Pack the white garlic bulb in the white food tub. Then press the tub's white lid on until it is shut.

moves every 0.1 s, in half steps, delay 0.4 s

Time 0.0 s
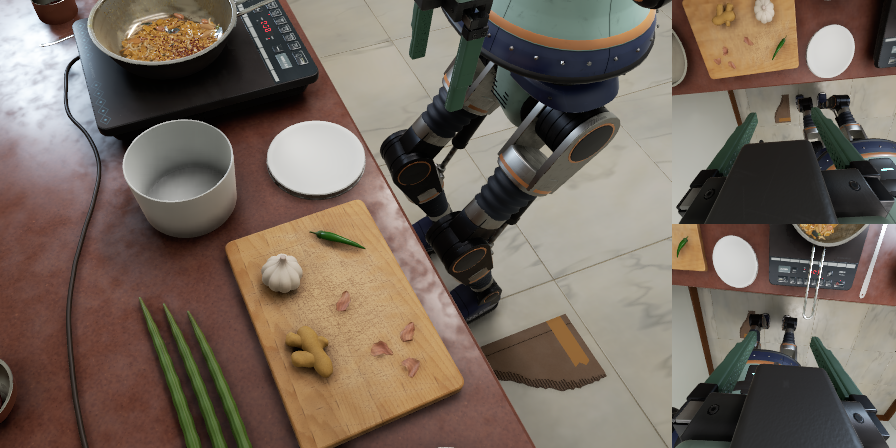C555 R507604471500600500463500593080e503556541 L528618384500600500463500593080e598559368

hold
L501500496
L502498483499496502500
L505494462498490507500
L511490437499486511500e540516488
L518490415498482515500e556524484
L528494398497478519500e565536481
L536502388499476519500e569550479
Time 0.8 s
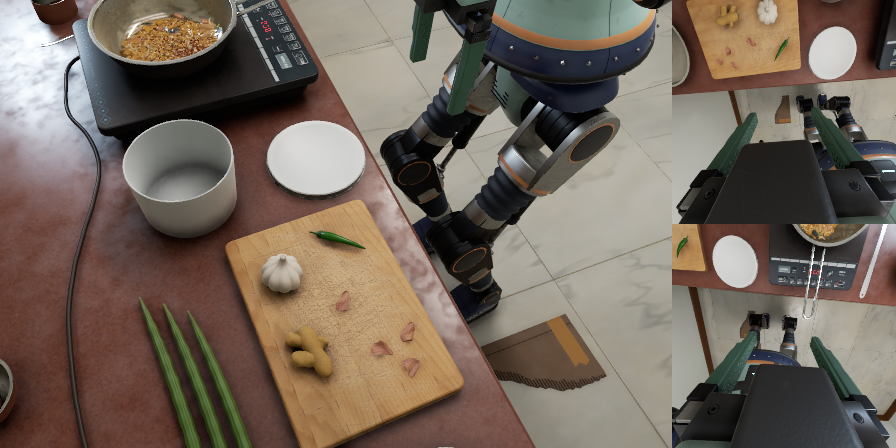C555 R507604471500600500463500593080e503556541 L529618382499600500461500592080e599560368

L541516384501474518500e566564477
L544532388500476516500e561574479
L543550399501478514500e548584480
L534566413505482513500e536594481
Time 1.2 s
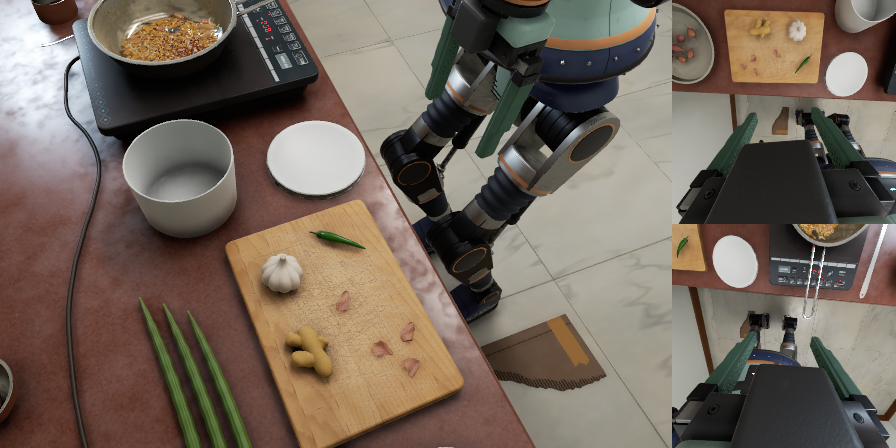C555 R507604471500600500463500593080e503556541 L534616359485599497447494584080e614569363

L520578431507488511500e520596483
L504584451506494507500e502592485
L490586469505498505500e486588487
L477580483505502503500e479580489
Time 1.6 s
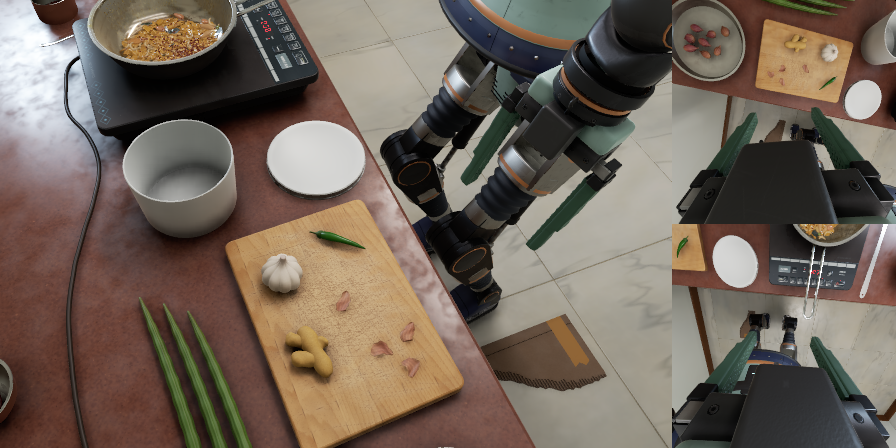C555 R507604471500600500463500593080e503556541 L542624340475597497436486575080e623582360

L470570495502504501500e471566493
L464552505500506502500e470552495
L469540508500506502500e472538497
L477526506e481524499
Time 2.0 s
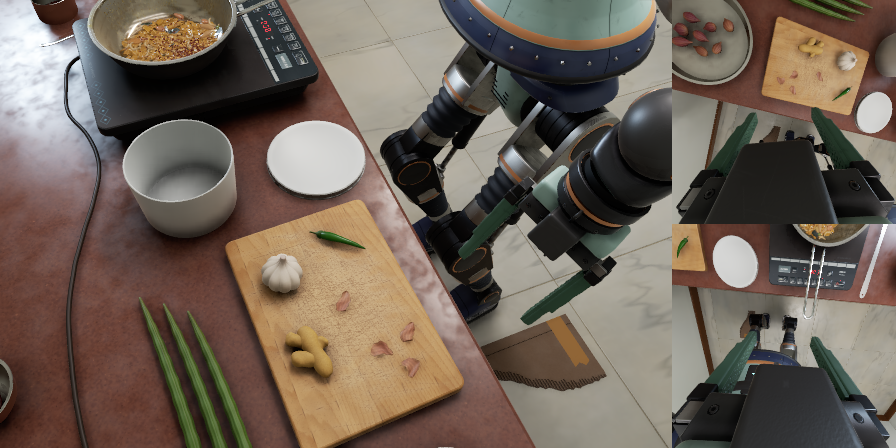C555 R507604471500600500463500593080e503556541 L542642331470595501434478572080e624602357

L486514503500502500500e487512499
Le494504500
hold
hold
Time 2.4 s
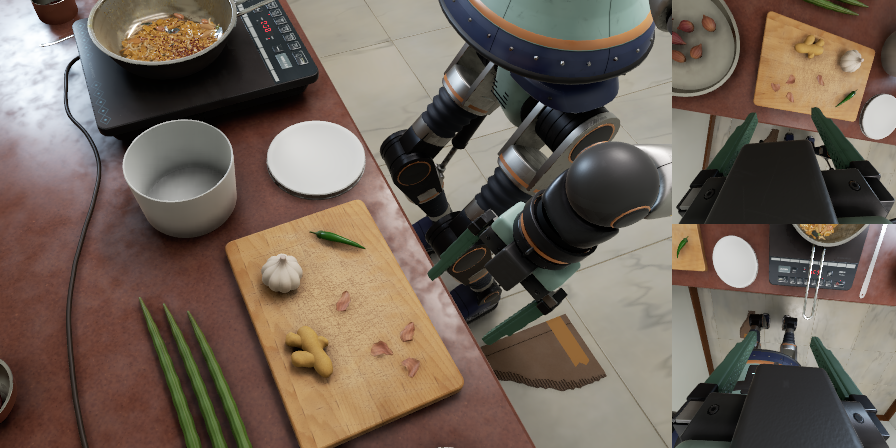C555 R507604471500600500463500593080e503556541 L535653331468595503438477575080e618614356

hold
L491498506498504500500
L481498513496506501500
L460496522494510501500
L444494533492516500500
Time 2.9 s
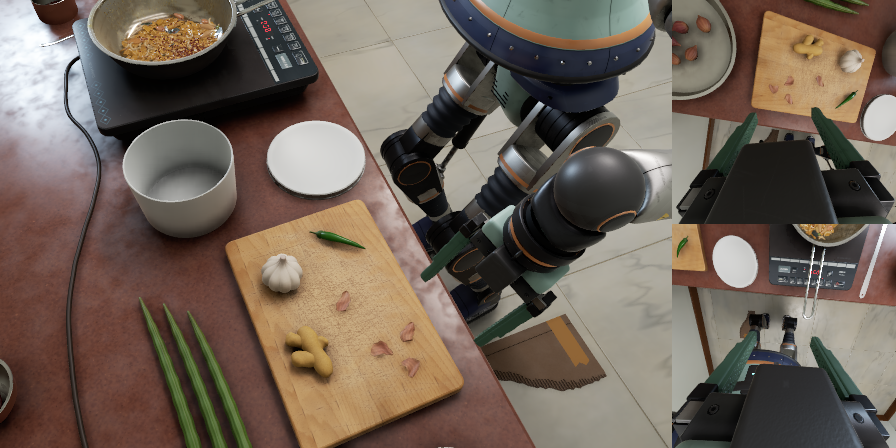C555 R507604471499600500463500593080e503556541 L534654332469595503438477575080e617616355

L428490541488522501500
L419488547486524501496
L416488550485524500500
L414488551485524500500
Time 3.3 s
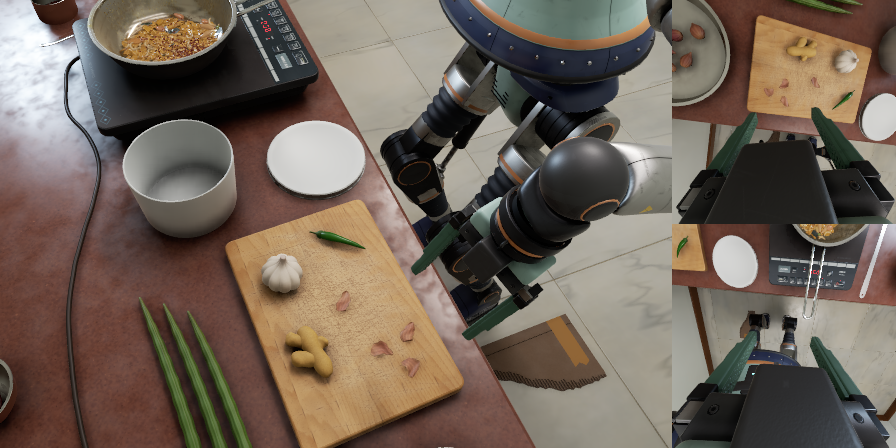C555 R507604471499600500463500593080e503556541 L530653334468595502442479578080e613619355

L414488551486524501500
L417492548486524501500
L419506545486524501500
L421524540488522501497
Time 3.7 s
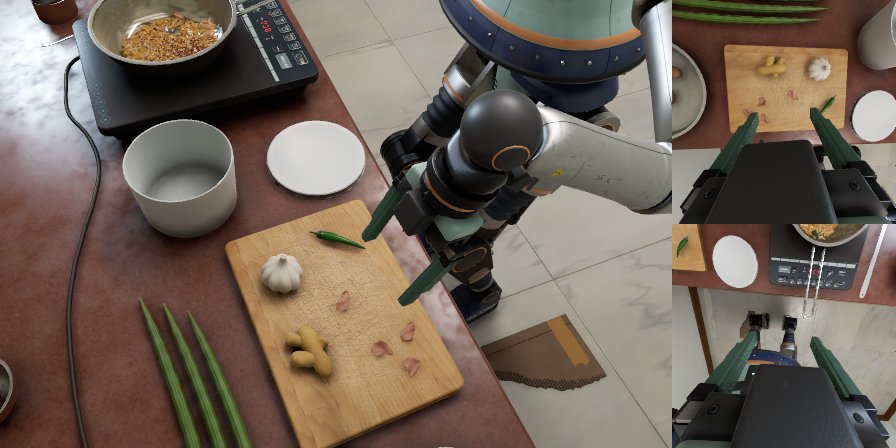C555 R507604471499600500463500593080e503556541 L513651344468595499456487589076e595625356

L444548524492512502500
L471560507497504503500
L489552499
L496532499
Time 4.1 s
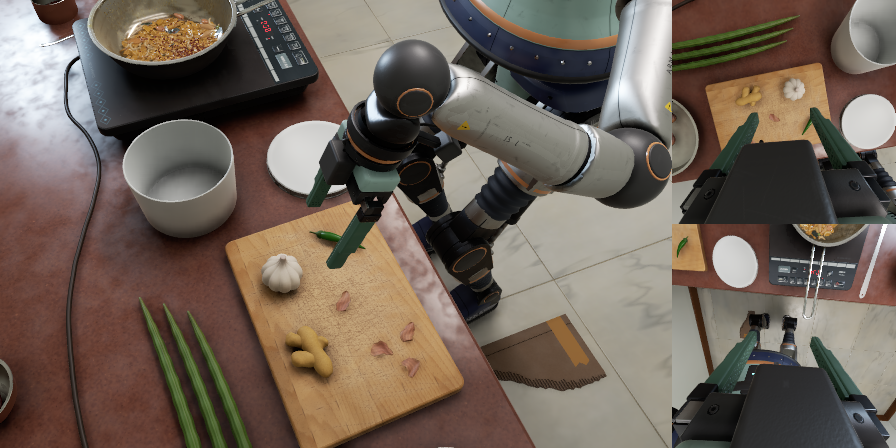C555 R507604471499600500463500593080e503556541 L495650354467594494473497596076e578626361

L498514500500500500500
hold
hold
L498512499
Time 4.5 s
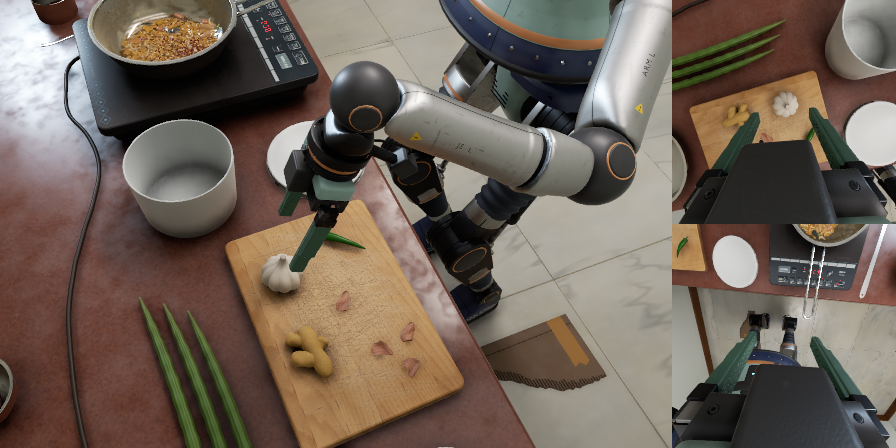C555 R507604471499600500463500593080e503556541 L486661357466594493479500598073e573630364

L496526499500500500497
L492550500
L487564499500500500496
L487566499
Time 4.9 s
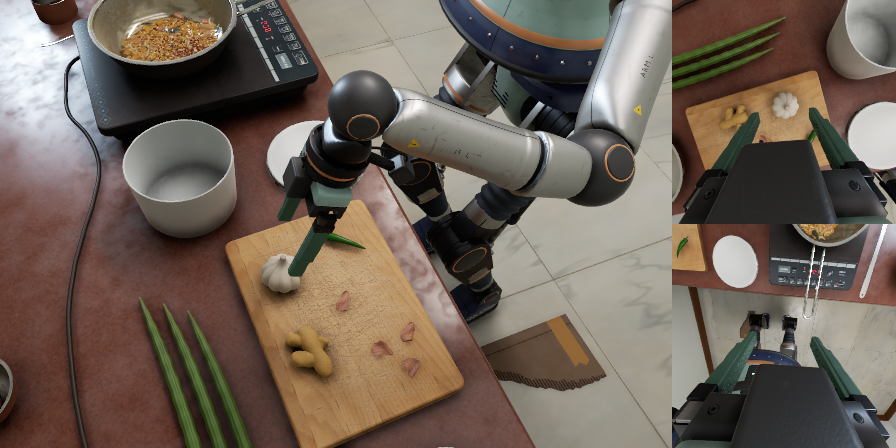C555 R507604471500600500463500593080e503556541 L486663357466594493479500598073e573631364

L487554499
L491542498
L496530499
L498516500
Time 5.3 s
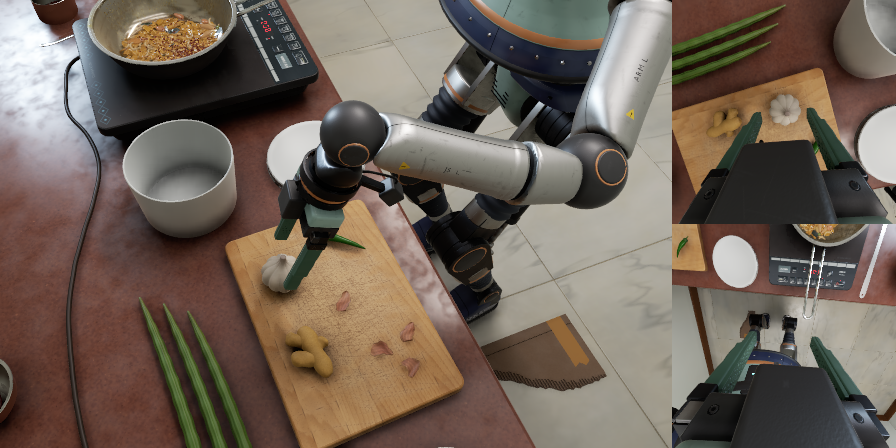C555 R507604471500600500463500593080e503556541 L484674357467594493479500598066e573634366

L500504500500500500497
hold
L500498500500500500495
L500498500500500500495
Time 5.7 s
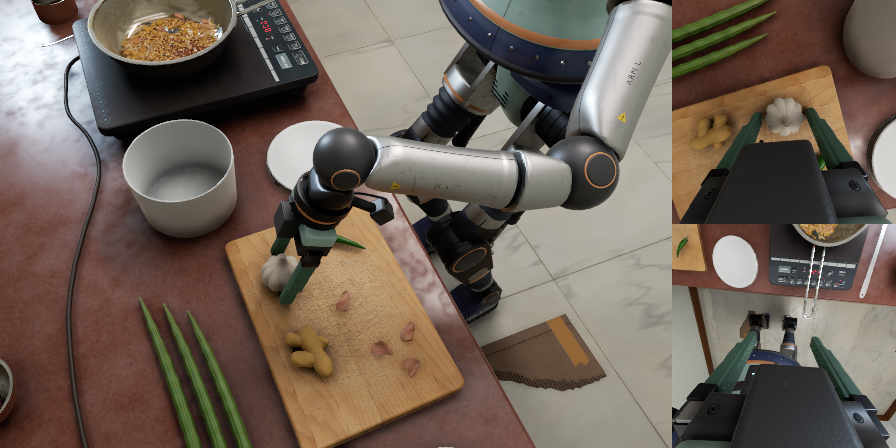C555 R507604471499600500463500593080e503556541 L482682357467594493479500598066e573638368

L500500500500500500495
L500500500500500500495
L500500500500500500495
hold
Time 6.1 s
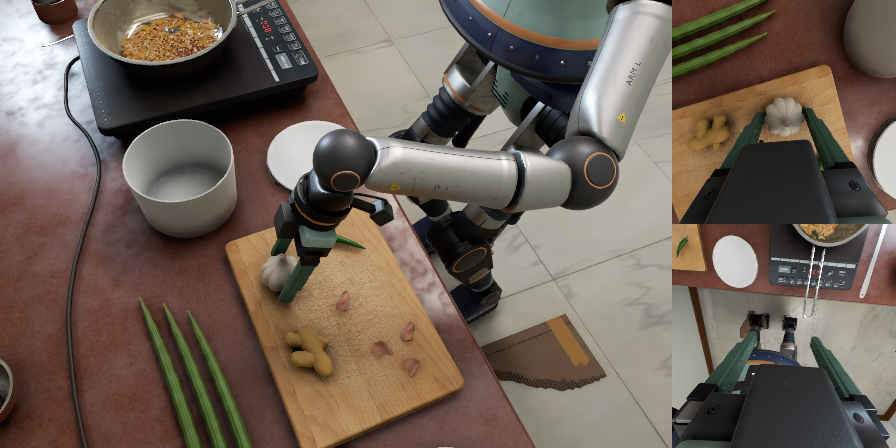C555 R507604471499600500463500593080e503556541 L482682357467594493479500598058e573638368

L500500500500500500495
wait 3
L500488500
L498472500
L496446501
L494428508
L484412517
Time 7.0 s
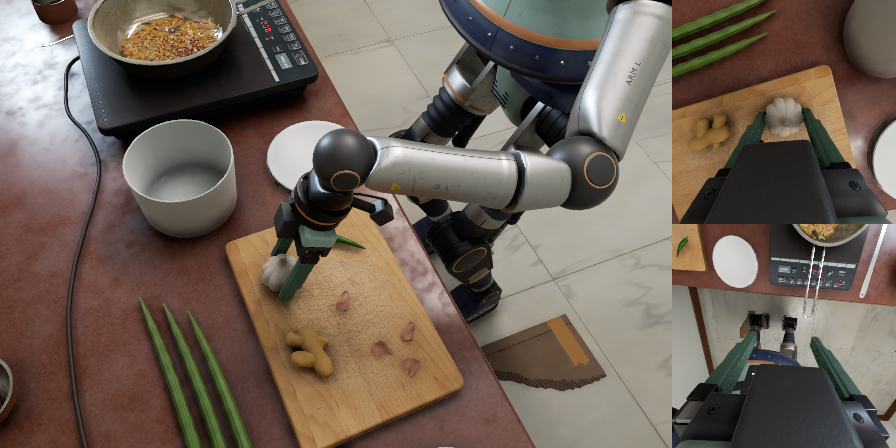C555 R507604471500600500463500593080e503556541 L482682357467594493479500598055e573638368

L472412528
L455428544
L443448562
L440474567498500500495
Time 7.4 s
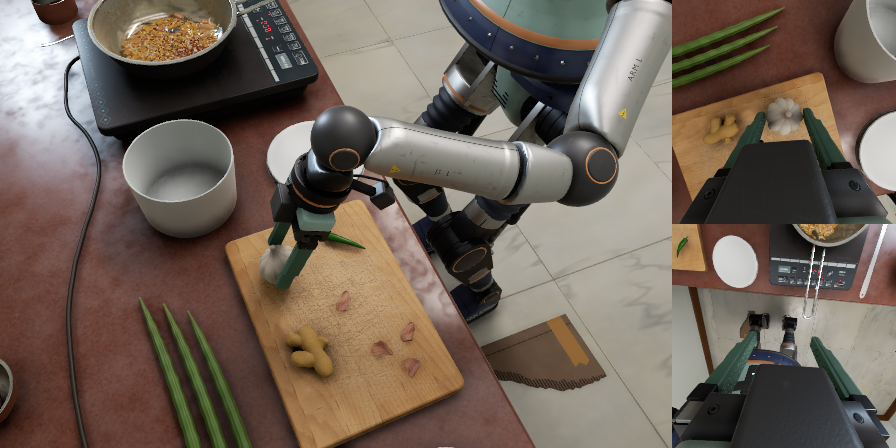C555 R507604471500600500463500593080e503556541 L482672358466594493479500598056e571634367

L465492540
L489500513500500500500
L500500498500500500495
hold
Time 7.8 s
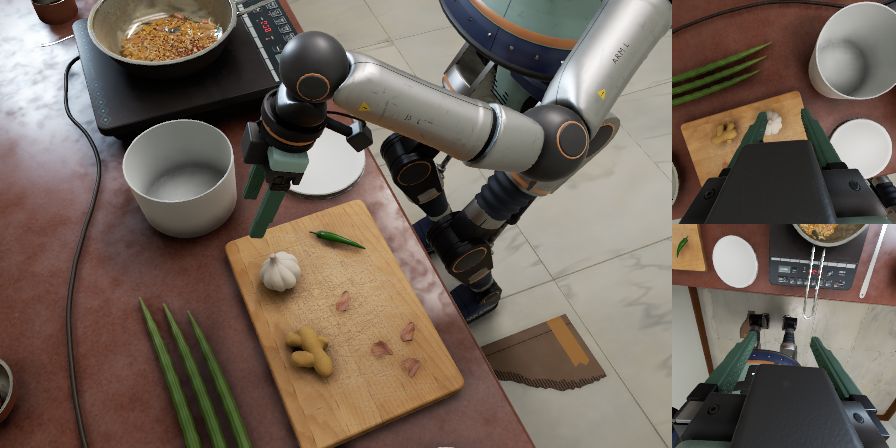C555 R507604471499600500463500593080e503556541 L473656367467594493479500598050e559627371

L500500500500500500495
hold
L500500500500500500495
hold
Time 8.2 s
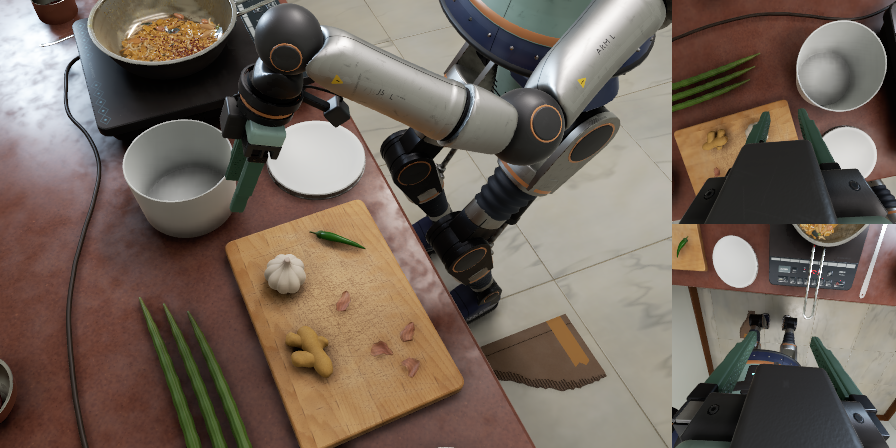C555 R507604471499600500463500593080e503556541 L468655372467594492479501598040e554626375

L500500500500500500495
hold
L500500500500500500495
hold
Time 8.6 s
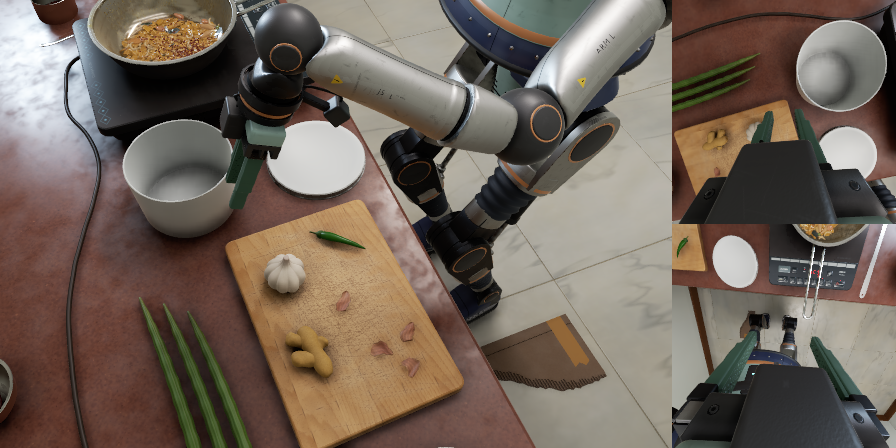C555 R507604471499600500463500593080e503556541 L468655372467594492479501598030e554626375

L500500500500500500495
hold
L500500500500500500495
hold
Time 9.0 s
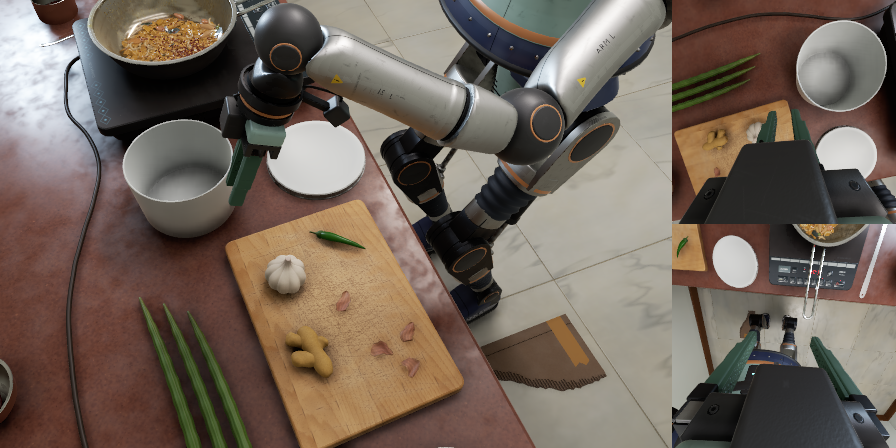C555 R507604471500600500463500593080e503556541 L468655372467594492479501598020e554626375

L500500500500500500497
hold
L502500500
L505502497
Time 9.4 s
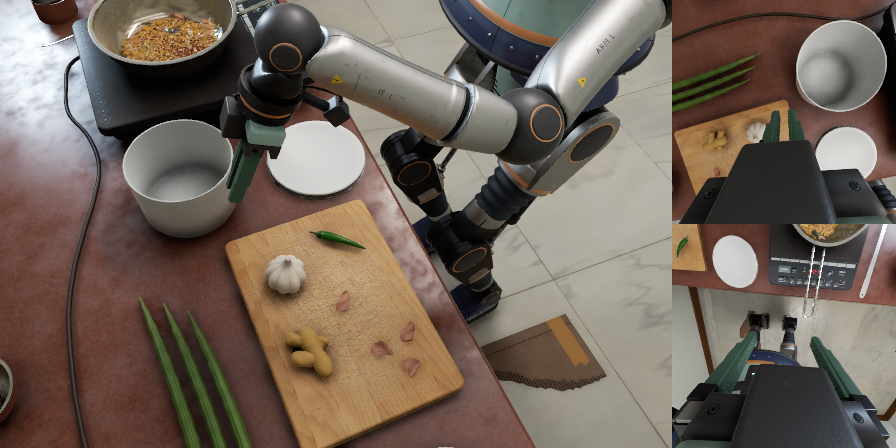C555 R507604471500600500463500593080e503556541 L468655372467594492479501598010e554626375

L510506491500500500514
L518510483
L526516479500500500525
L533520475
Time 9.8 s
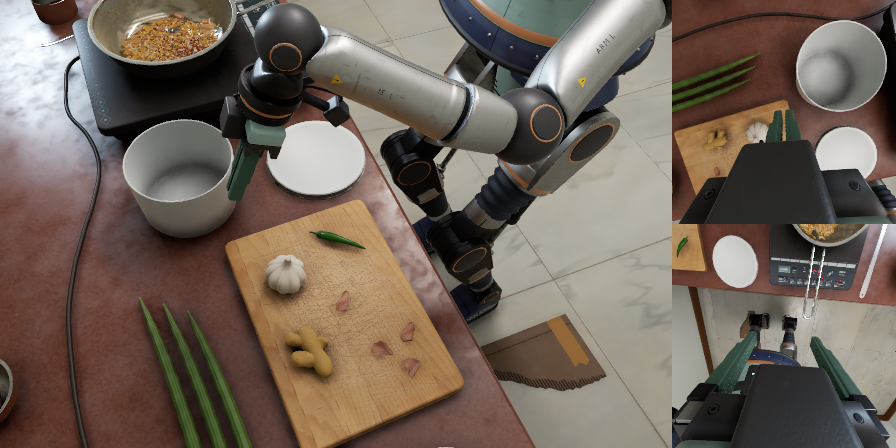C555 R507604471500600500463500593080e503556541 L468655372467594492479501598004e554626375

L534518473500500500524
L534518471
L534520471500500500524
L534520471
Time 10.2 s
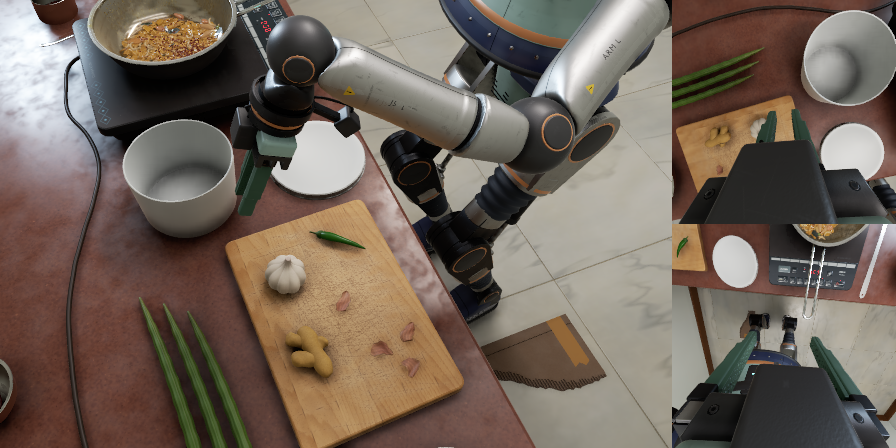C555 R507604471500600500463500593080e503556541 L472657369467594492479501598026e558628372

L532526471502500500512
L521548476
L508568483500500500496
L498570490
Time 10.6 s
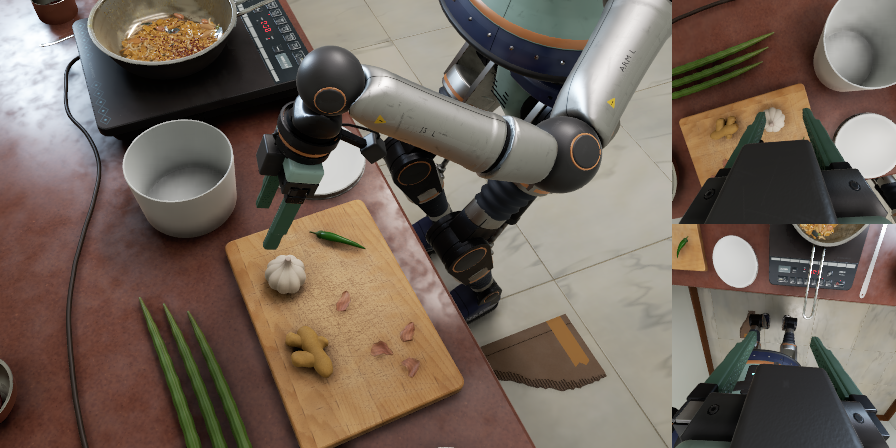C555 R507604471500600500463500593080e503556541 L479661363466594492479501598059e566631368

L492558494500500500496
L493546498
L494532501
L496516501
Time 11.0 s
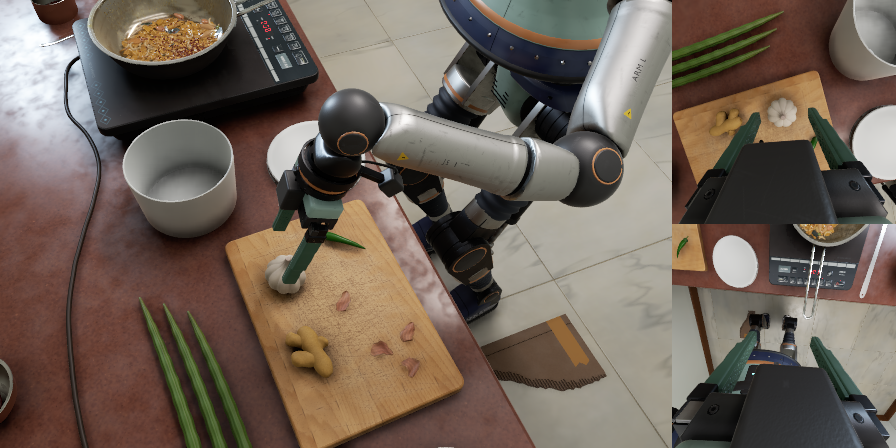C555 R507604471500600500463500593080e503556541 L484671358467594493479500598068e573635366

hold
hold
L502500500500500500495
hold
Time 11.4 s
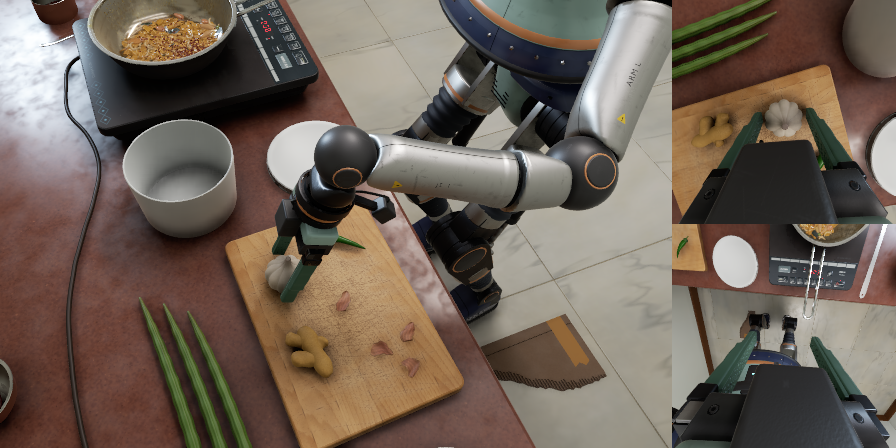C555 R507604471499600500463500593080e503556541 L483681357467594493479500598064e573638368

hold
L500498500500500500495
hold
L498500500500500500495
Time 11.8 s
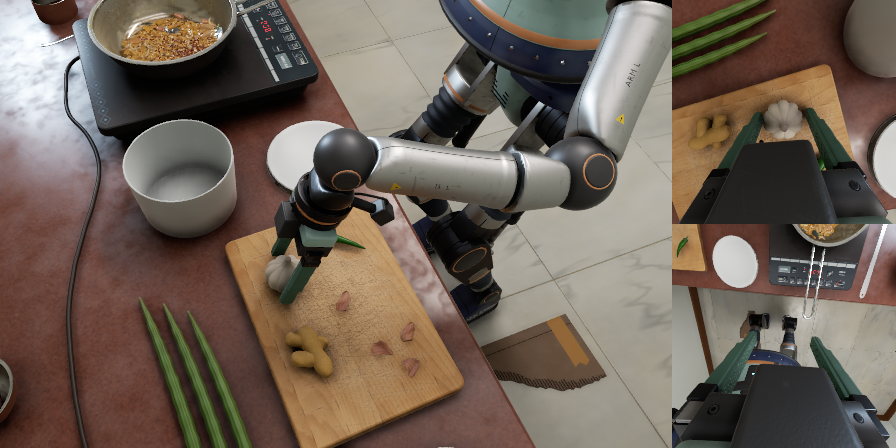C555 R507604471499600500463500593080e503556541 L483682357467594493479500598060e573639368

hold
L500500500500500500495
hold
hold
hold
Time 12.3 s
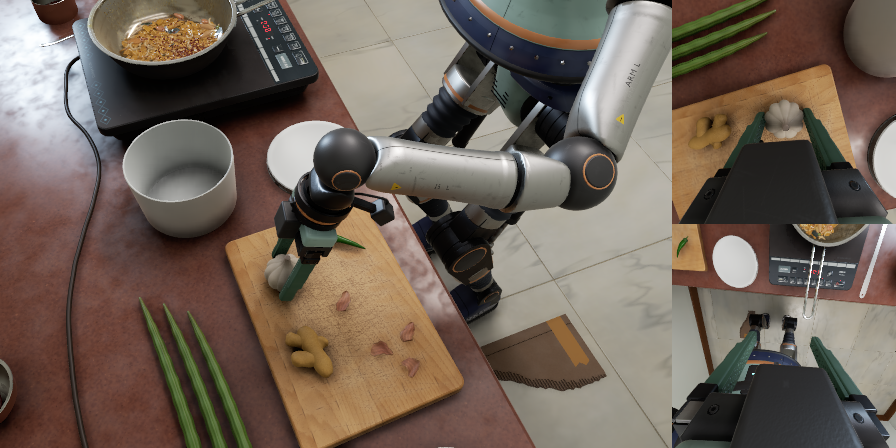C555 R507604471500600500463500593080e503556541 L483682357467594493479500598055e573639368

hold
L500488500
L500472500
L497446503
L491424506
L482414517
L472412528
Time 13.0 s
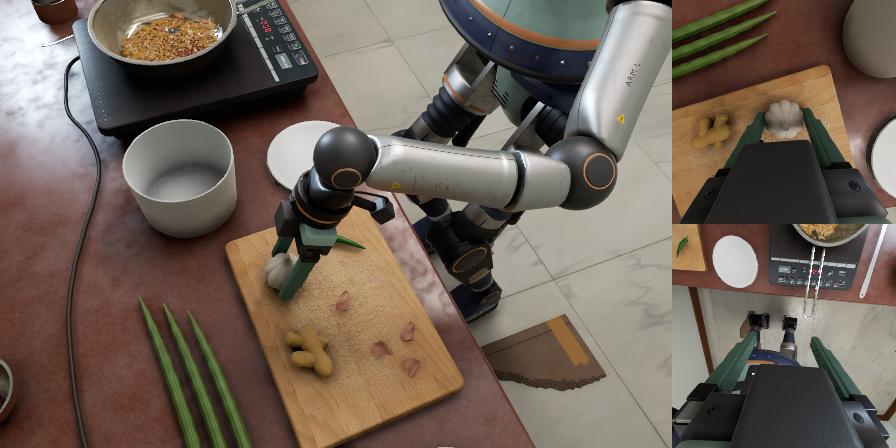C555 R507604471500600500463500593080e503556541 L483680357467594493479500598055e573638368

L456426546
L443448562
L434474572
L430494575
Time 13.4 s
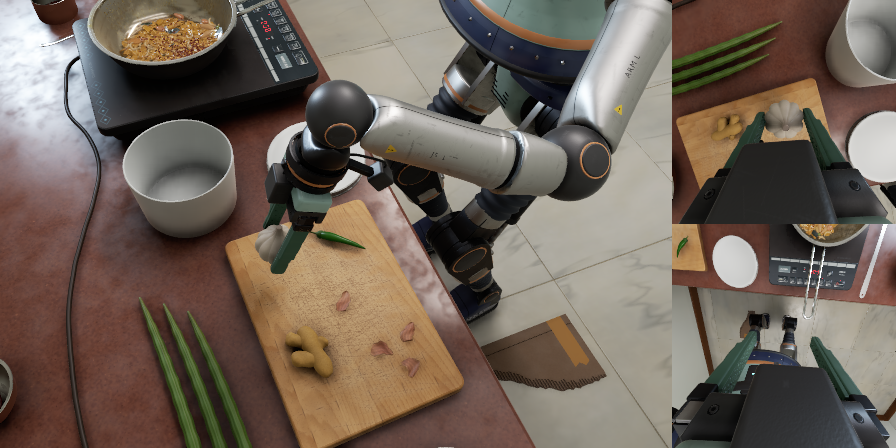C555 R507604471499600500463500593080e503556541 L480664359466594493479500598055e568633368

L429504580
L433508577
L436508574
L444508564
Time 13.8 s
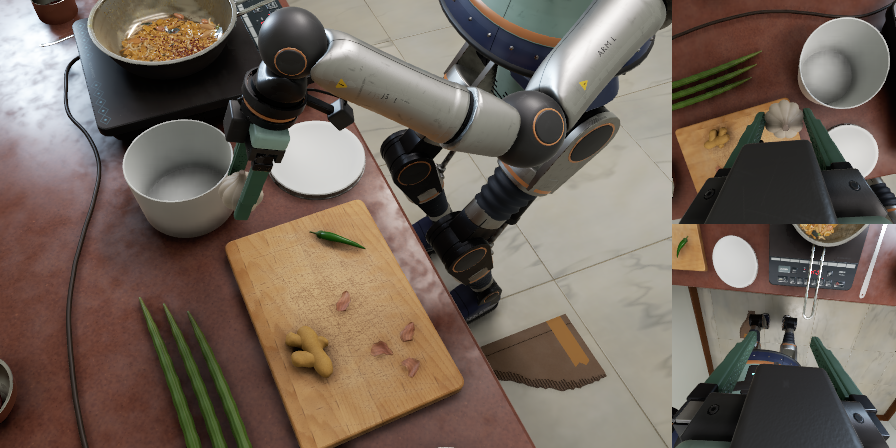C555 R507604471499600500463500593080e503556541 L467655373467594493479500598055e555627374

L460504545
L476502529
L491502513
hold
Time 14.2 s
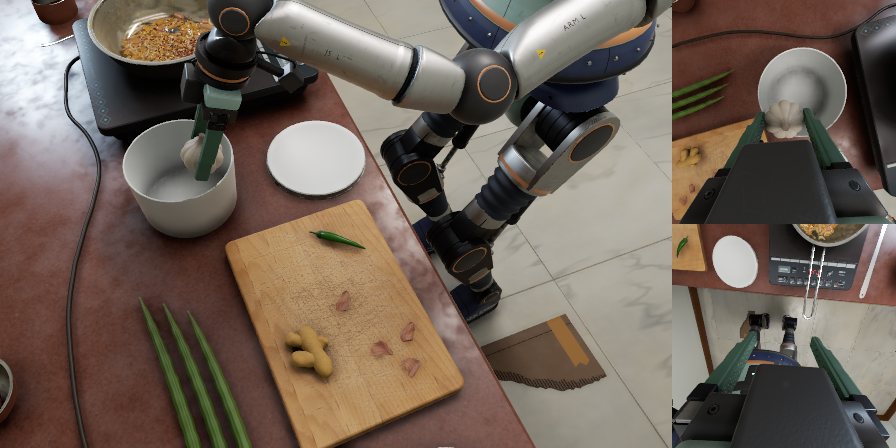C555 R507604471499600500463500593080e503556541 L453656389467594493479500598055e542623387

hold
L498512499
L495528497
L491554498
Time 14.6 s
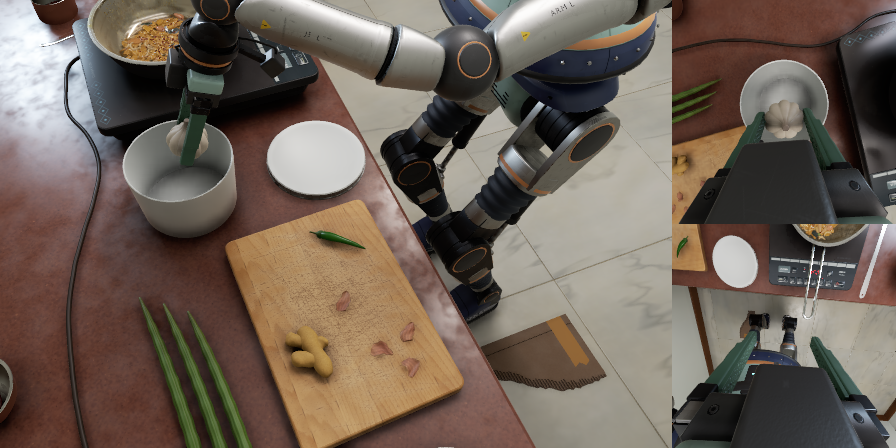C555 R507604471499600500463500593080e503556541 L449657394467594493479500598055e537620394

L489572499
L489578499499502502500
L489578497
L491564498
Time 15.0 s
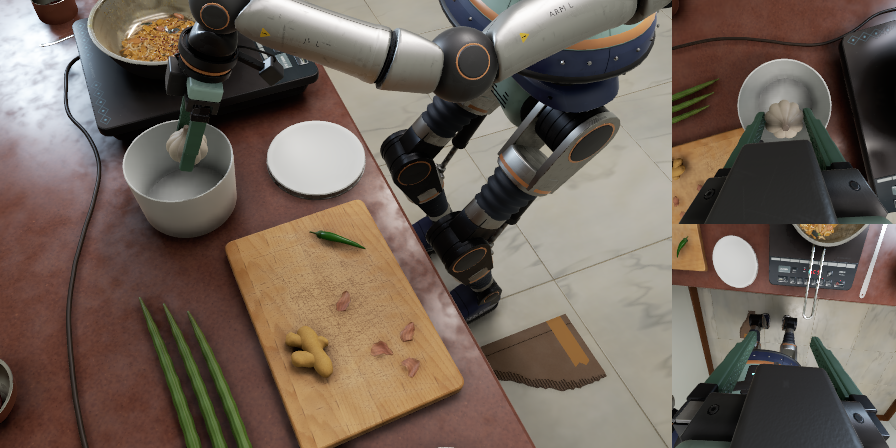C555 R507604471499600500463500593080e503556541 L448661394466594493479500598055e537621395

L494546500500500500500
L496534499
L496528499500500500513
hold
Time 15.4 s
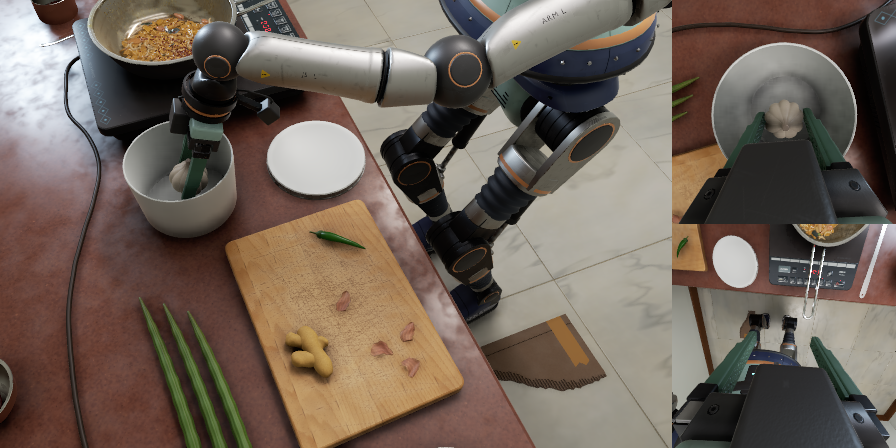C555 R507604471499600500463500593080e503556541 L445678393466594493480500598055e537626398

L500504500
L500500500
hold
hold
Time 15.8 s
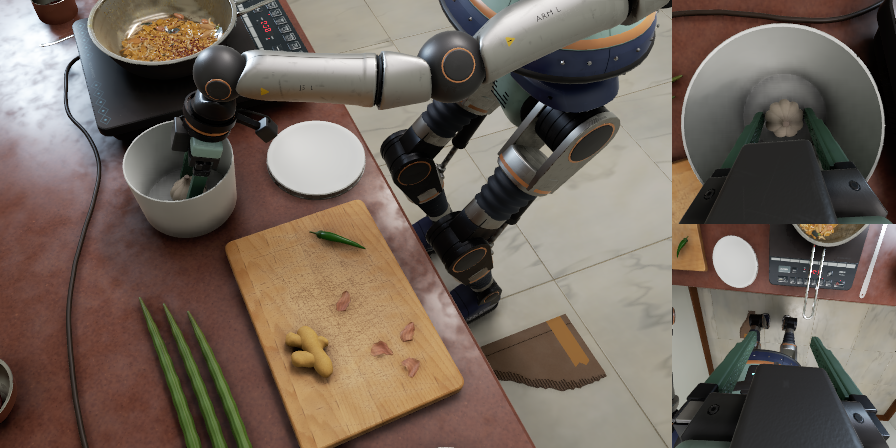C555 R507604471499600500463500593080e503556541 L444685393466594493480500598064e536627401

hold
hold
hold
hold
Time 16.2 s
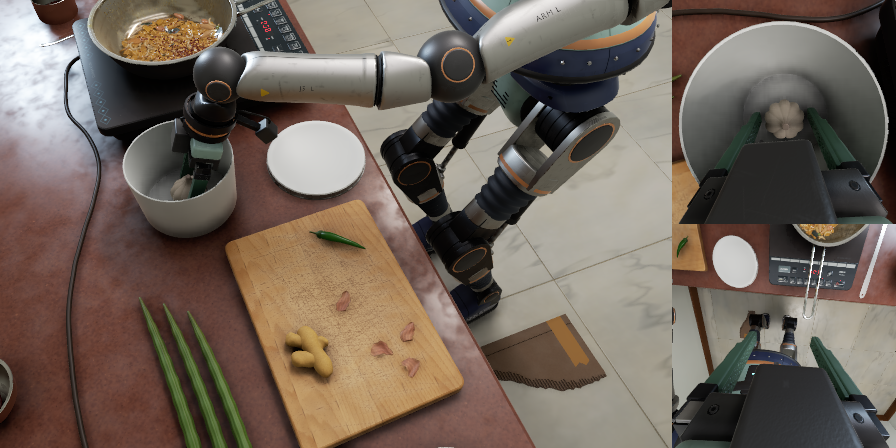C555 R507604471499600500463500593080e503556541 L444685393466594492480501598068e536628402

L502488500
L504472501
L506446500e506486474
L511424501
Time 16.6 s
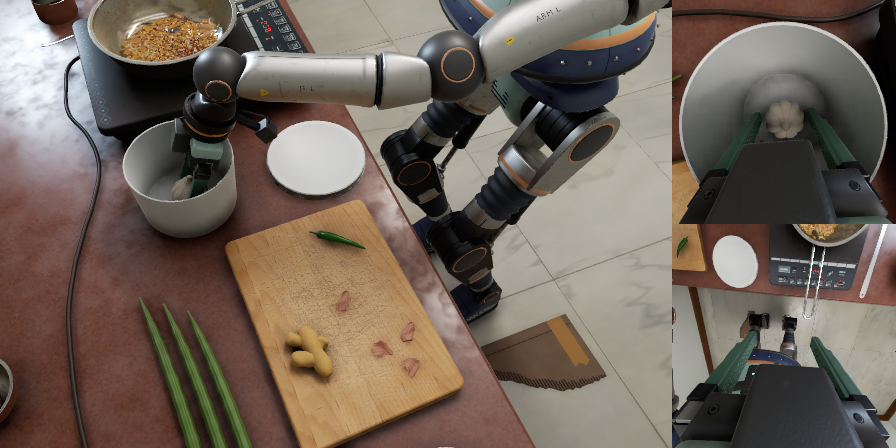C555 R507604471500600500463500593080e503556541 L444685393466594492480501598068e536628402

L513408503
L518402506504498501497
L530422511513490503500
L541452514522482507495
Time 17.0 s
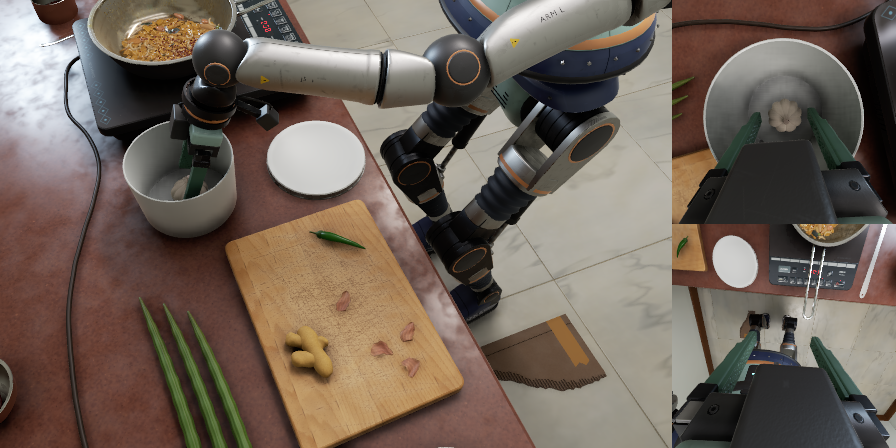C555 R507604471500600500463500593080e503556541 L445677393466594492480501598068e537627399

L546478517525478510500
L546490517527478510497
L544496518527478508500
L544496518527478510497
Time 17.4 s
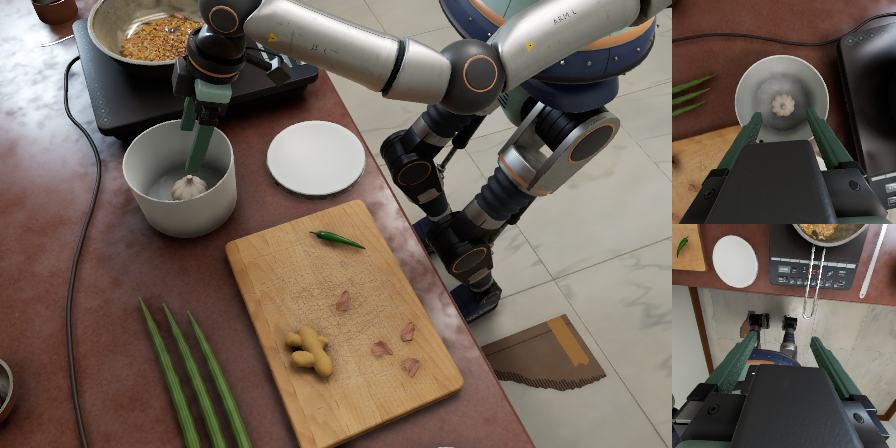C555 R507604471500600500463500593080e503556541 L451659395464593496475494597062e539623392

L544496518527478510500
L542498518527480510496
L542500518527480510500
L543502516527478510496
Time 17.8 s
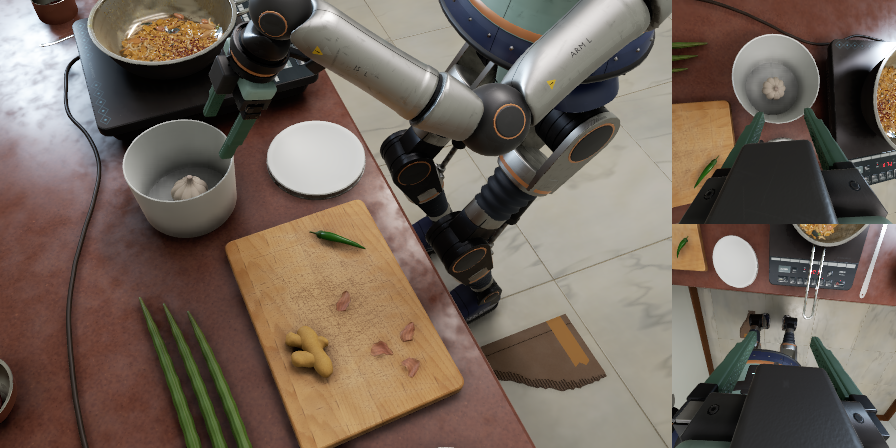C555 R507604471500600500463500593080e503556541 L461656399457590508461473588056e549633384

L543506516527478508500
L543512516527478508496
L544520518527478510500
L541526516525478510494e573546504
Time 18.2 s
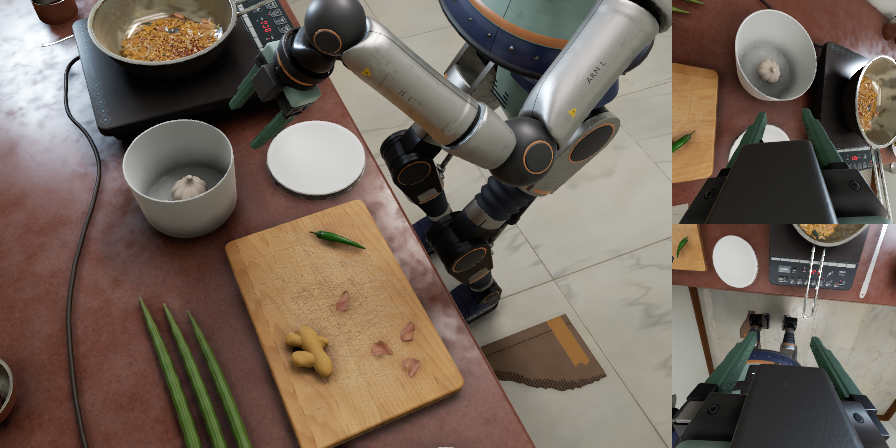C555 R507604471500600500463500593080e503556541 L470656403448583518451453573048e559643381

L543532516525478510500
L543534514527480510495
L545540515527480510500
L548544517525480510500
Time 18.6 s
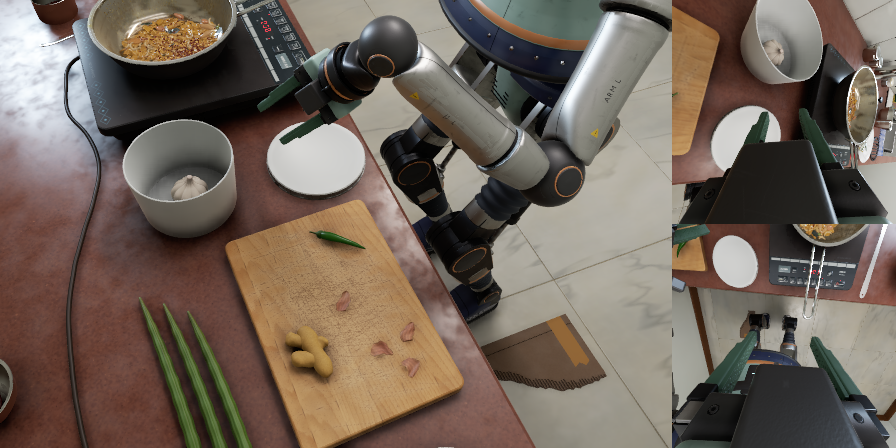C555 R507604471500600500463500593080e503556541 L480659407438575525444436553040e572654381

L550548516517486512500
L549550514511492512500
L535544510506498507500
L518532506
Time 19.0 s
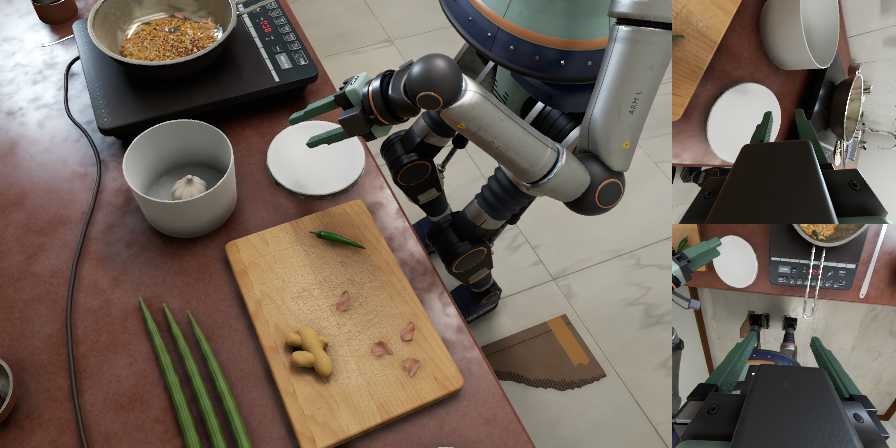C555 R507604471500600500463500593080e503556541 L490666410429564528443424530033e590664385

L504518501
hold
hold
hold
